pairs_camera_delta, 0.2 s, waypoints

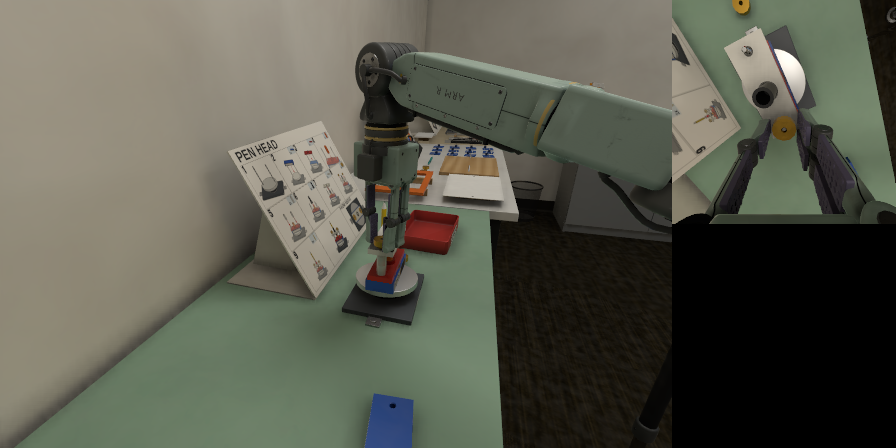R 75 17 598, 2 92 38, 72 25 -65, 31. Camera 1186, -2 -92 -38

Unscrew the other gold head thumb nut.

position x=+0 y=+1 z=+2 rotation rx=+0.6 ry=+27.3 rz=+11.2
